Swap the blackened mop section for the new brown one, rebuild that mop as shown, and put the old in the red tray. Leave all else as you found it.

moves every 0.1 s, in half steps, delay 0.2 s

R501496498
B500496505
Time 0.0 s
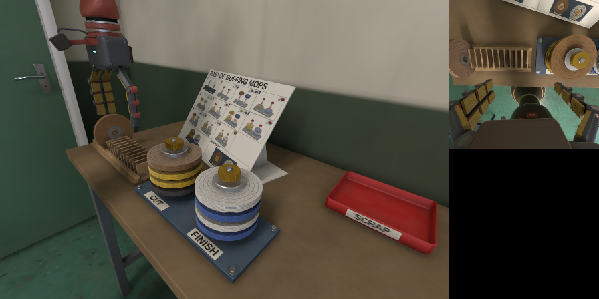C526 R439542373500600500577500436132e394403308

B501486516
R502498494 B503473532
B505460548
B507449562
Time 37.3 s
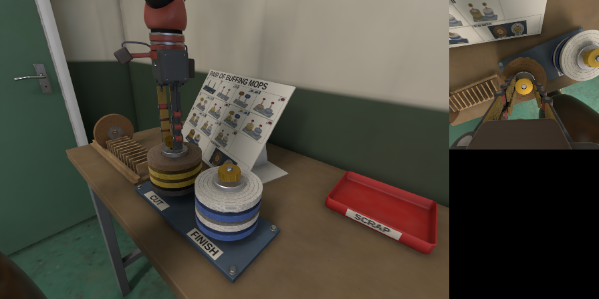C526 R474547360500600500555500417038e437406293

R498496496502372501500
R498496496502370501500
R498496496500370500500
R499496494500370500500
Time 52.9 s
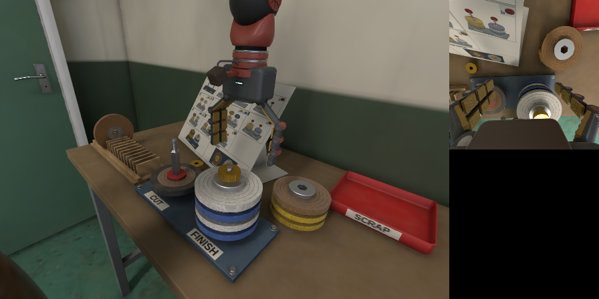C526 R510551354501600500573499432132e456413297

R389480517
R392508517
R401538516
R424572513
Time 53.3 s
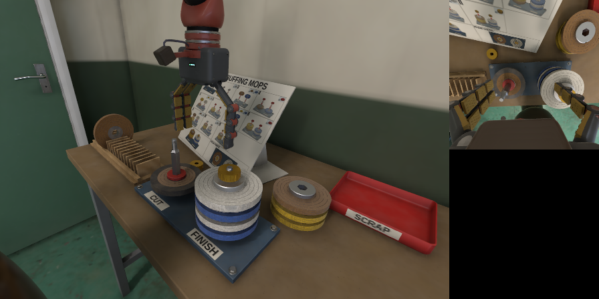C526 R489545358501600500573499431132e443407294

R450592507
R475600502
R489592501
R497572497
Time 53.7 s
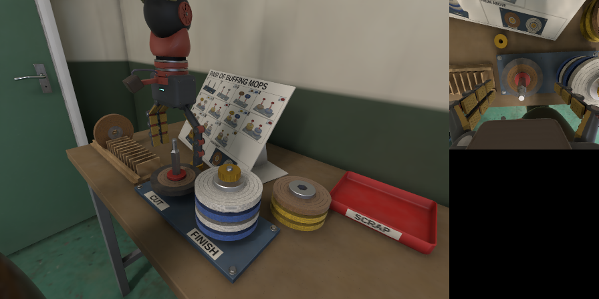C526 R475560360500600499573499431132e440410300

R500552497
R500528497
R498512499
hold
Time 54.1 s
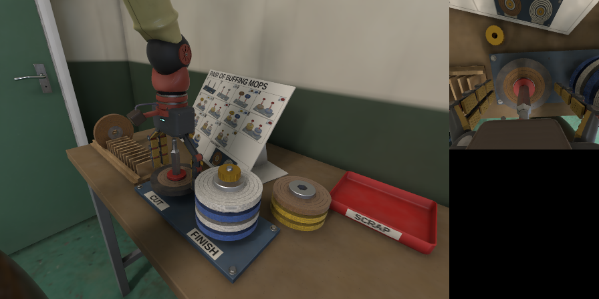C526 R474574360499600499573500432132e445418308

hold
hold
hold
hold
R500498497500500500481
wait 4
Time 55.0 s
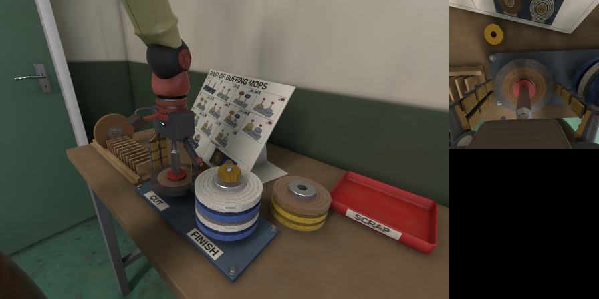C526 R474575360500600500573500432132e445419309

hold
hold
hold
hold
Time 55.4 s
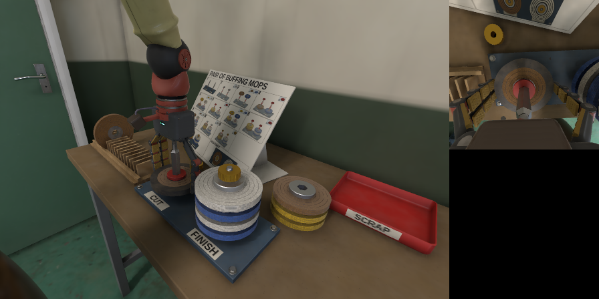C526 R474575360500600500573500432124e445419309

hold
R500488497
R500472497
R501450498
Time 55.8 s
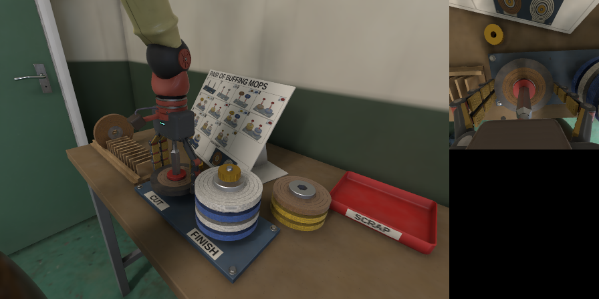C526 R474575360500600500573500432123e445419309

R500432497
R498422499
R498420499500500500500
R500422500
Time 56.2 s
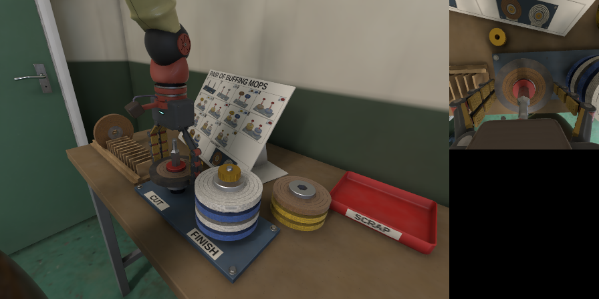C526 R474567360500600500573500432123e443414304

R501422498
R500430497
R500444497
R498464499
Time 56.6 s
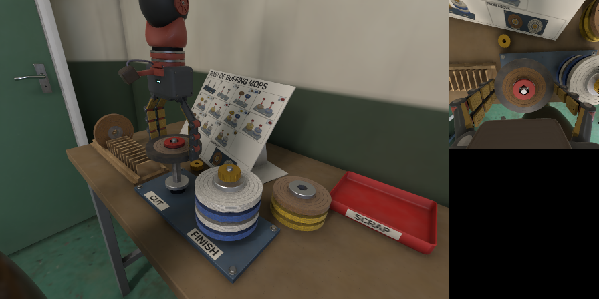C526 R474552360500600501573500432123e438408295

R500480500
R500492500
hold
hold
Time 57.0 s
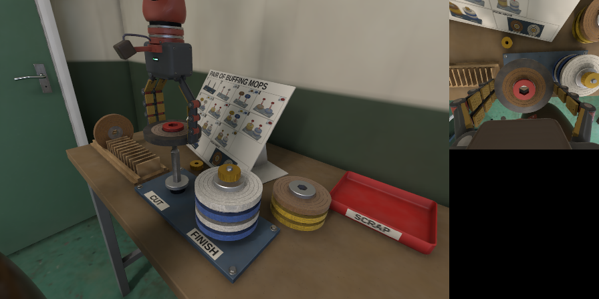C526 R474544360500600500573500432123e436405292

hold
hold
hold
R497478503
R494460513
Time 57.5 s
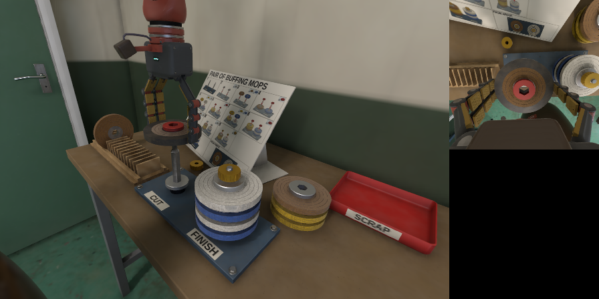C526 R474544360500600500573500432123e436405292

R484464538
R472490565
R464518587
R462532599
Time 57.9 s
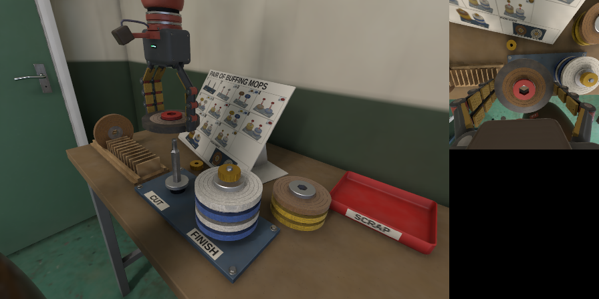C526 R472538365500600500573500431123e434404291

R461538597
R460536595
R459536593
R460536595
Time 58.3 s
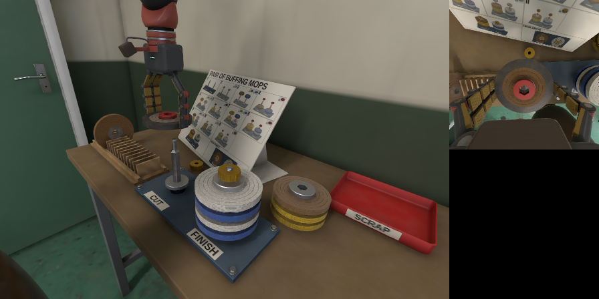C526 R465546385500600499573499431123e435410306

R461538597
R462540596
R463548591
R467558584
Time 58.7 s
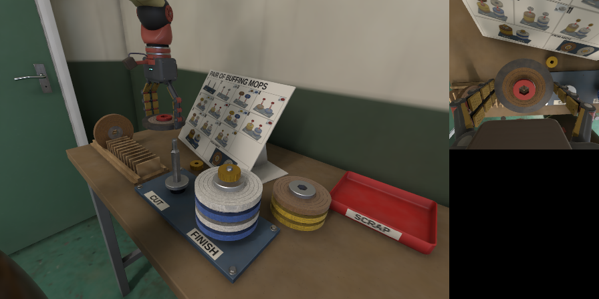C526 R457554405500600499573499431123e435420322

R472574568
R479586553
R487588531
R494580516
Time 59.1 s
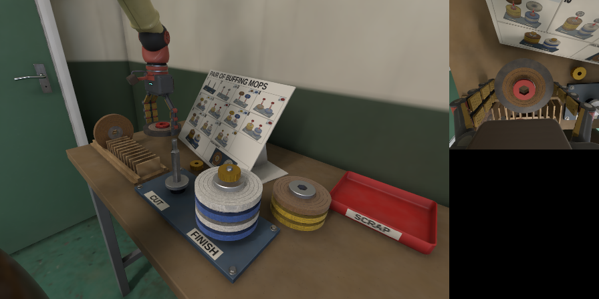C526 R450567421500600499573499431123e433433337

R500556503
R503534500
R504518498
R501516496
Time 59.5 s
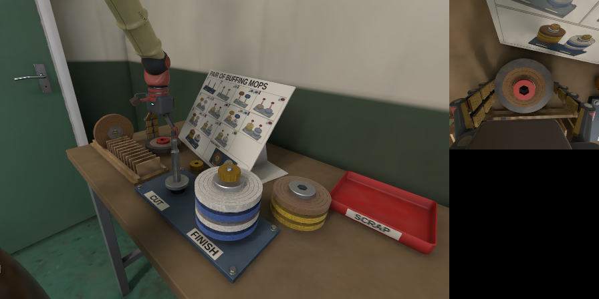C526 R449582425500600500573500432123e433444345

hold
R501500498
hold
hold
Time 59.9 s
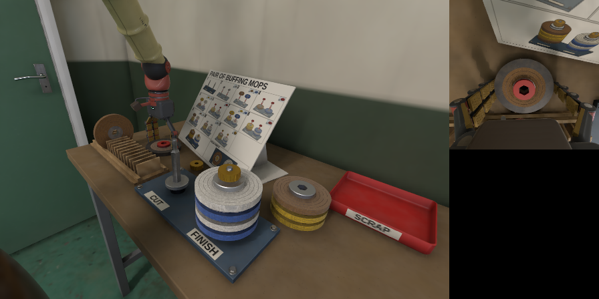C526 R449585425500600500573500432123e433446347

R501498498502500501514
hold
hold
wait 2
R503496497500498500500
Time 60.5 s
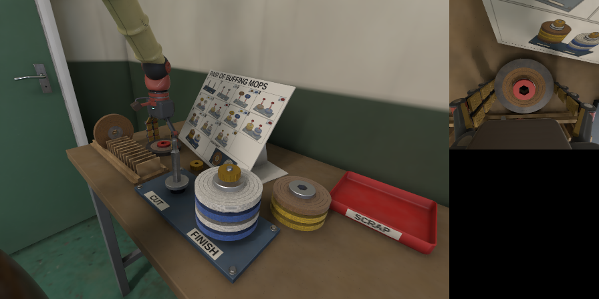C526 R449585425500600500573500431125e433446347

hold
R501492496500500500500
R500476497501500498500
R500454497504492498500
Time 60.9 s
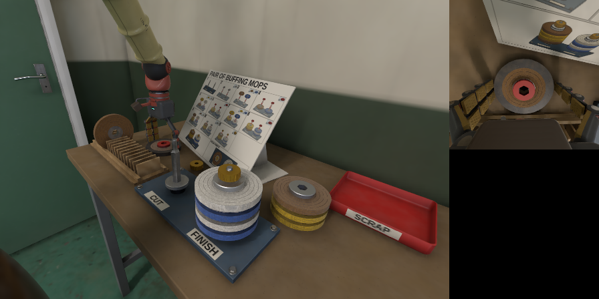C526 R449585425500600500573500432132e434446347

R500426497516464490500
R496410492527436483500
R487406487537420481500
R480416483538420485500
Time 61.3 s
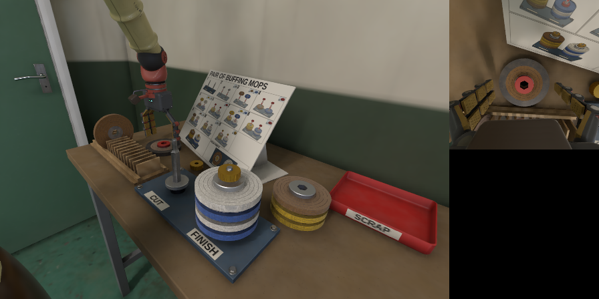C526 R449576425504600507583501444132e432440342

R477438481534432494500
R477456481527446499500
R478466479523454501500
R477468478523454501500
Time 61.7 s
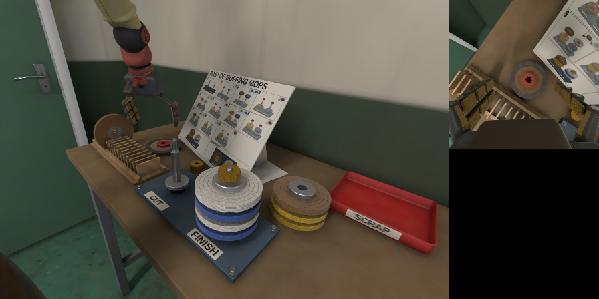C526 R444560422502594534600501493132e429423325

R471472473523456504500
R466480469520456507500
R463484466520456507500
R459484465522452511500
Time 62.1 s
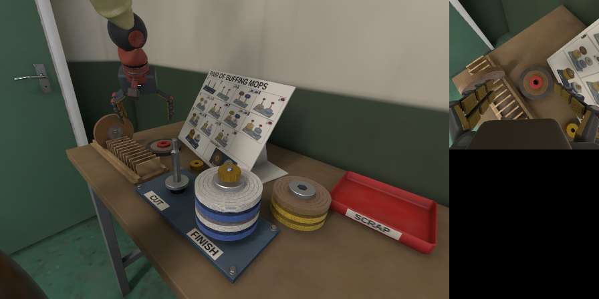C526 R439555417489588546597500523132e429421313

R441486456526442516500
R429488451530434520500
R436498465524446518500
R456508484514466512500
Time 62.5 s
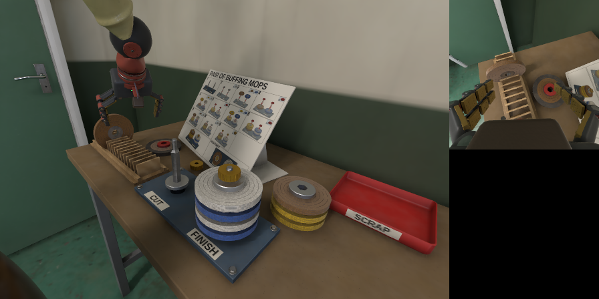C526 R428553410465578551583500556132e430427301

R476510498505484507500
R488506498502492504500
R495498496
hold
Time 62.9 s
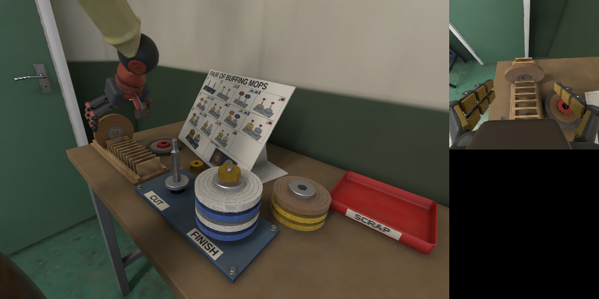C526 R420555407449571549569499572132e431434300

hold
hold
hold
hold
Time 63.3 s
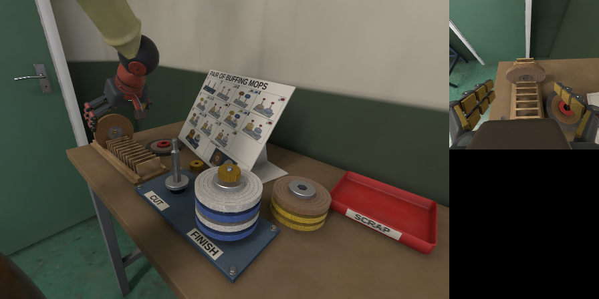C526 R420555407448571549568500573132e431434301

hold
R503496497
hold
R503496497
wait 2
R494510508
R485524518
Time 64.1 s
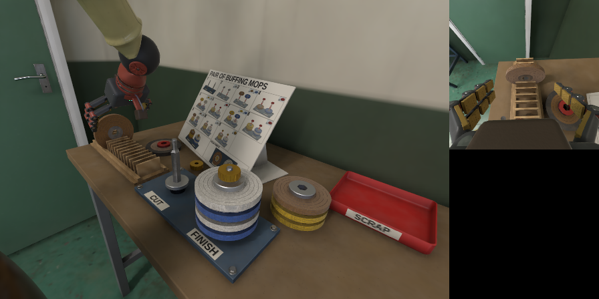C526 R420555407448571548568500573132e431434301

R476538529
R473540532
R471540528
R472536524
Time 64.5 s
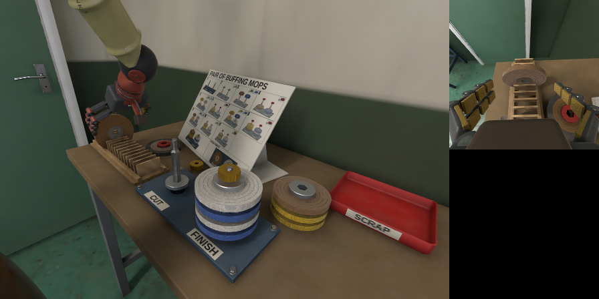C526 R417560412448571548568500573132e431437305

R475530521502500501500
R480524517
R488516508
hold
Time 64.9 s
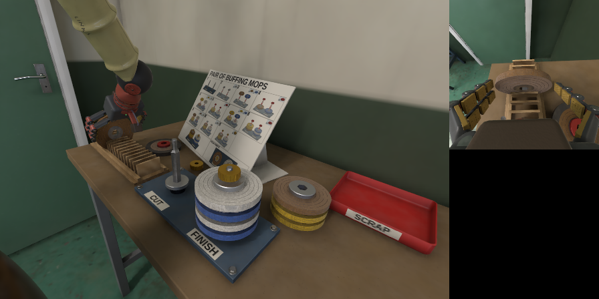C526 R411568417448571548568500573132e430444312

R500498497
hold
hold
hold
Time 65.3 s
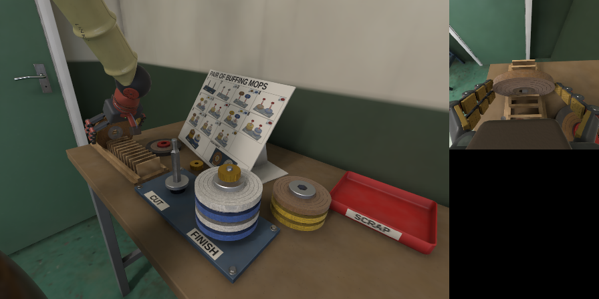C526 R410570418448570548568500573132e429446313

R501496498
hold
hold
R501496498500500500481
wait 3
R501496496
hold
hold
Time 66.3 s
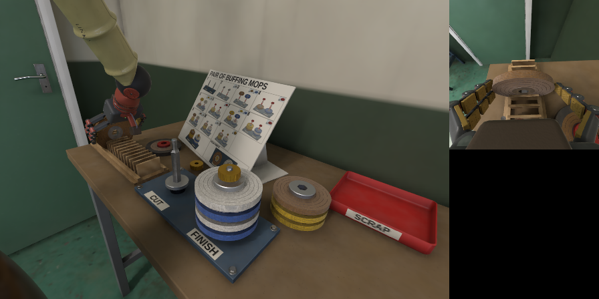C526 R410570419448570548568500573132e429446314

hold
hold
hold
hold
